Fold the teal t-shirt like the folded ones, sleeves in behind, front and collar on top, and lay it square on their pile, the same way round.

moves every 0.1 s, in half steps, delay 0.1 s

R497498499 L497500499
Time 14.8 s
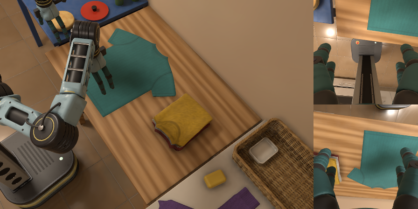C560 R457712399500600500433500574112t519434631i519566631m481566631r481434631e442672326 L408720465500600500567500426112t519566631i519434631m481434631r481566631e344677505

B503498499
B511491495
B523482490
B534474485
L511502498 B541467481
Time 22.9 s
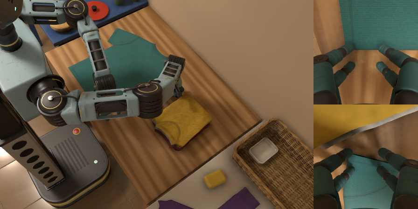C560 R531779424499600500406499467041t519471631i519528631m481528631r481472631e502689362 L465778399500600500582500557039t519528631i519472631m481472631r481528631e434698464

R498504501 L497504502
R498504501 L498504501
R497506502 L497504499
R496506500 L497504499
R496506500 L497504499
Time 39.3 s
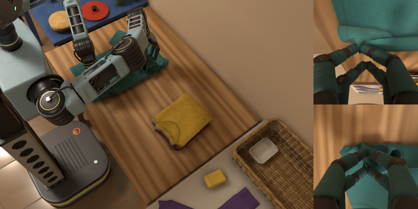C560 R510758463532594486422518439000t519499631i519508632m481510627r481495626e487680398 L455767419525589463582500557000t519498628i519482629m481496632r481506632e411694504

R477512532497490490500 L489502509481500488500
R477516532497490490500 L488502511480500486500
R477520532496490489500 L486502512479500484500
R477524532496490489500 L485502513478500482500
R477528532496490489500e466544533 L485504513477500483500
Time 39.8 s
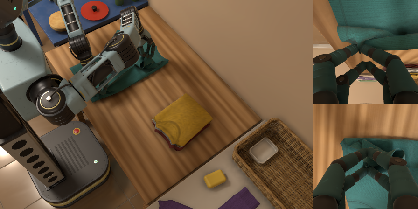C560 R507762470540591486428521434000t519499631i519508632m481510627r481495626e481684405 L454768421534581452582500557000t519498628i519482629m481496632r481506632e402699511

R478530529494490490500 L486504515477500483500
R480532525495492491500e465560527 L486506515477500483500e438520524
R482536522495494491500e460558527 L486508515478500485500e441514522
R484536521495494491500e459558526 L486512515479500484500e446514515
R487536517495494491500e456556523 L485512513480500486500
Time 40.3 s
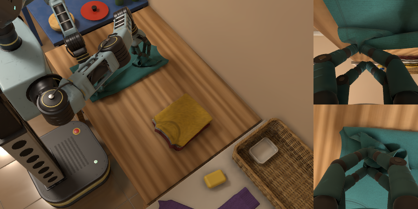C560 R503768476546587484433523429000t519499631i519508632m481510627r481495626e474693411 L451768424542568440582500557000t519498628i519482629m481496632r481506632e390704516

R489534513496494493500 L485512513482500489500
R492530509497496495500 L486512512486498492500
R495520503 L492508507492498493500
L497504502495500496500
R499502498
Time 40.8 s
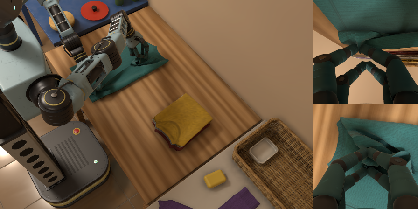C560 R501774478549585483436523427000t519499631i519508632m481510627r481495625e466702415 L449771427547558434582500558000t519498628i519482629m481496632r481506632e381706518

hold
L498500497
hold
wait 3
R499498494 L501500495
L502500492
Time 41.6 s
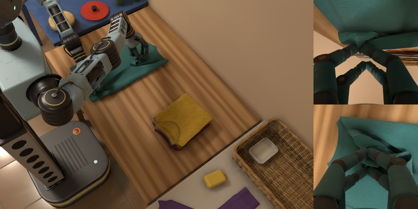C560 R501774479550585483436523427000t519499631i519508632m481510627r481495625e465703415 L449771427547558433582500557000t519498628i519482629m481496632r481506632e381706518

hold
R500498496
hold
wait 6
R504490491
R508480486498502501500
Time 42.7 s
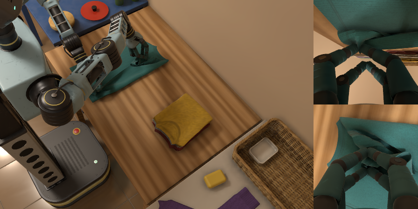C560 R501774478550585483436523427000t519499631i519508632m481510627r481495625e466702415 L449771426547558433582500557000t519498628i519482629m481496632r481506632e381707518

R514472480499504503500
R518472478
R519474477499504503500
R519480477499506505500
R518486478499506505500
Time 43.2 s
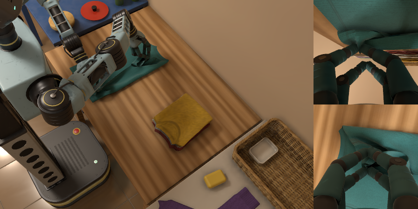C560 R504770476549586482435522428000t519499631i519508632m481510627r481495625e471698413 L449771426547557433582500557000t519498628i519482629m481496632r481506632e381707518

R518496478499506505500
R517506481499506503500
R516516484499506503500
R513524486
R509526488499504503500
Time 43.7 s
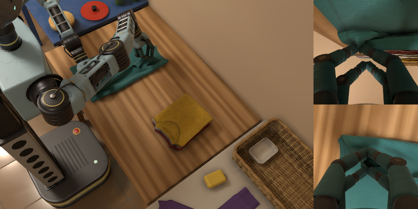C560 R507770472545587479431519430000t519499631i519508632m481510627r481495625e474698411 L449771426547558433582500557000t519498628i519482629m481496632r481506632e381707518

R505518493
hold
hold
R500500496
hold
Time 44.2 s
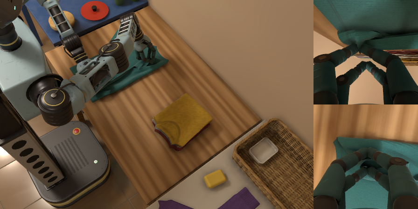C560 R509774471544587478429518431000t519499631i519508632m481510627r481495625e473701411 L449771426547558433582500557000t519498628i519482629m481496632r481506632e381707518

hold
R502484492503500501500
R505470488504502502500
R508456482505502504500
R509448476504502507500
R514444471505502509500
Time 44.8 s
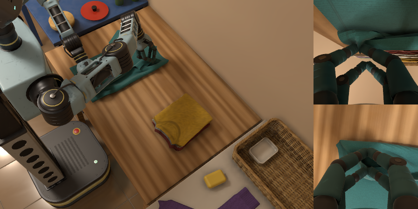C560 R510769470543588480429519432000t519499631i519508632m481510627r481495625e477697409 L449771426547557433582500557000t519498628i519482629m481496632r481506632e381707518

R516444468506502510500
R519446461508504509500
R522452457508504509500
R523460452508506509500
R525468451508508509500
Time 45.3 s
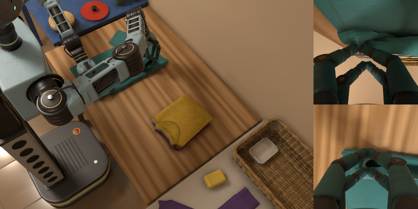C560 R513759463537591483427518434000t519499631i519508632m481510627r481495625e487688400 L449771426547557433582500557000t519498628i519482629m481496632r481506632e381707518

R527474447508510507500 L499500498
R530478444508510507500
R530482444508510507500
R531486445508510507500
R528490449506508506500
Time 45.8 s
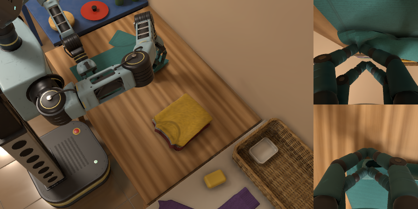C560 R519754453531594487422518440000t519499631i519508632m481510627r481496625e495684387 L449771426547558433582500557000t519498628i519482629m481496632r481506632e381707518

R523492456505508504500
R514496469
hold
hold
hold
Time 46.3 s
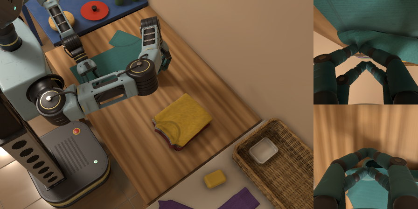C560 R523753446529595489419518444000t519499631i519508632m481510627r481496625e498683379 L449771426547558433582500557000t519498628i519482629m481496632r481506632e381707518

hold
hold
hold
R500500500
hold
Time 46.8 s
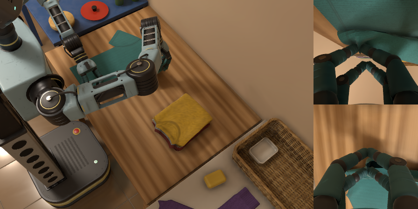C560 R523753446529595488419518444000t519499631i519508632m481510627r481496625e498683379 L449771426547558433582500557000t519498628i519482629m481496632r481506632e381707518

hold
hold
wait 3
R504504491504502502500
R508508482505504504500
R514514471506504506500
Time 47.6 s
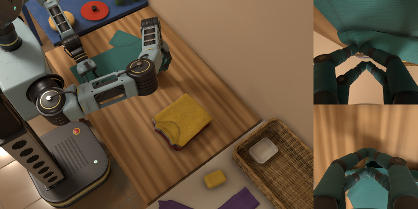C560 R523754446528595489419517444000t519499631i519508632m481510627r481496625e498683379 L449771426547558433582500557000t519498628i519482629m481496632r481506632e381707518

R518518467506506506500
R522520462508506507500
R520522463508508507500
R518520464508506507500
R515518470506506506500
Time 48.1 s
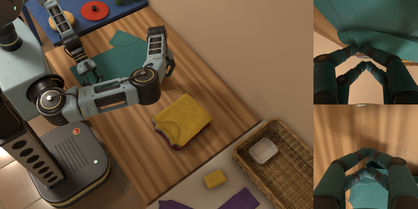C560 R527758440523597493416516449000t519499631i519508632m481510627r481496625e501685372 L449771426547558433582500557000t519498628i519482629m481496632r481506632e381707518

R505510488502502503500
R492502507499500498500
R483496523497496495500
R477494532495494491500
R474494538492492491500
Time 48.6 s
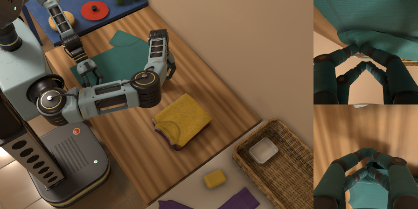C560 R527760440523597493416516449000t519499631i519508632m481510627r481496625e501686370 L449771426547558433582500557000t519498628i519482629m481496632r481506632e381707518

R471494542492492491500
R469494546492492491500
R465496548492492491500
R466498550491492489500
R465500552490490487500
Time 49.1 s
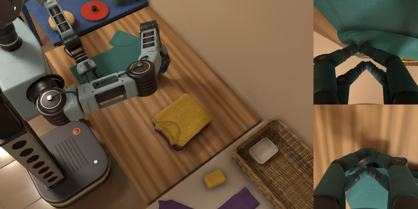C560 R521759448530595489420518443000t519499631i519508632m481510627r481496625e498686380 L449771426547558433582500557000t519498628i519482629m481496632r481506632e381707518

R464506553490490487500
R464512553490488487500
R465520552489488485500
R467524551489488485500
R468526549490490487500
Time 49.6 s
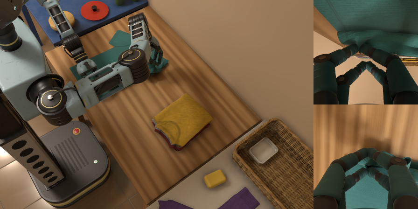C560 R515761459539591484426521436000t519499631i519508632m481510627r481496625e491688393 L449771426547558433582500557000t519498628i519482629m481496632r481506632e381707518

R469528546490490487500
R472530539491492489500
R476532535491494492500
R479532531492494493500
R481534527493494495500
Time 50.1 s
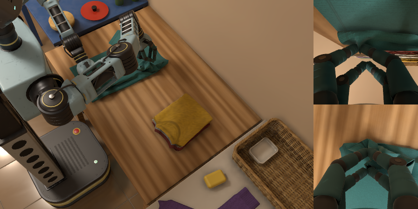C560 R509767468546586480431521431000t519499631i519508632m481510627r481496625e481694405 L449771426547558433582500557000t519498628i519482629m481496632r481506632e381707518

R485532522494494497500
R488528519495496496500
R491518512
hold
R497502499
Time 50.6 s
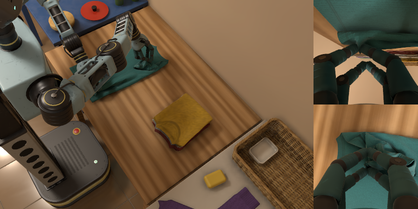C560 R507773473549584477433519428000t519499631i519508632m481510627r481496625e471701413 L449771426547558433582500557000t519498628i519482629m481496632r481506632e381707518

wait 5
R500498496
hold
hold
R500498496
hold
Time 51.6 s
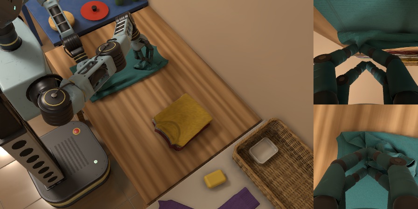C560 R507773473549584478434520428000t519499631i519508632m481510627r481496625e470702413 L449771426547558433582500557000t519498628i519482629m481496632r481506632e381707518

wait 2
R496500505
R492502509
R491504512
R492502509499500498500
hold
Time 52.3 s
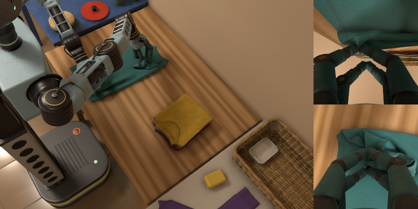C560 R506774474549584478433519428000t519499631i519508632m481510627r481496625e468703414 L449771426547558433582500557000t519498628i519482629m481496632r481506632e381707518

R496500500
R496498498500500500500
R498498497
hold
hold
hold
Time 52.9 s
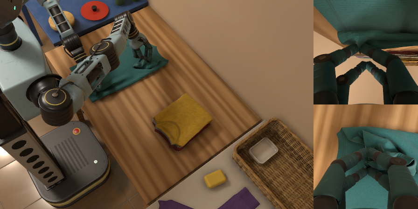C560 R505774475549584477433519428000t519499631i519508632m481510627r481496625e464704416 L449771426547558433582500557000t519498628i519482629m481496632r481506632e381707518

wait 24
R498498497501498502500t500524483i500461471m500476485r500519488 Lt500483488i500531484m500537470r500463471
R497500499504498502500t500508493i500479487m500489495r500506497 L497500499501500502500t500498496i500518492m500519486r500481486
R498500501506498506500t500485499i500506497m500507502r500487504 L496500500t500519502i500501500m500490497r500508497
R497500502507498508500t500476500i500518499m500515503r500478505 L494500501t500525503i500492502m500478499r500520499
R495500503508496509500t500480501i500519501m500518504r500476506 L494500501503500501500t500526503i500487503r500519501
R495500503508496509500m500511502r500486503 L494500501504500502500t500514501i500490502
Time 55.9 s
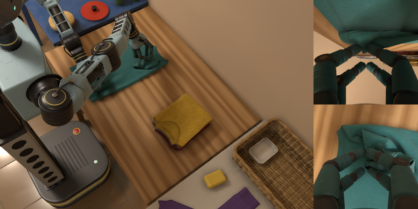C560 R505774476547586479434519427010t519486630i519512630m481515629r481487628e466704415 L449771427547558433582500557014t519514630i519483629m481489630r481512630e381706518

R495502503508496509500r500495501 L494500501t500504500i500496501
R495502503508496509500i500503500 L495500503
R497500502507498508500r500501500 L497500502503500501500
R497498502507498508500 L495498503504500502500
R494494506508498507500 L491490512507500505500
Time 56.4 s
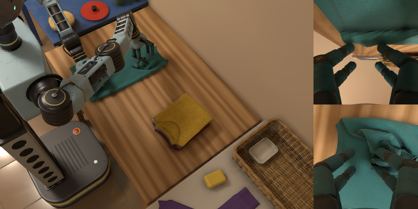C560 R504775477542589485435518427035t519474631i519526631m481526631r481473631e470702413 L448771428546560434582500557036t519526631i519474631m481474631r481525631e380705518

R490490510510498510500 L486482524512500509500
R485484513513498511500 L483474538519500512500
R482478513515498514500 L482468545522500515500
R483470510518498515500 L485462550526500517500
R487464505517500518500 L489458553528500521500e487428505
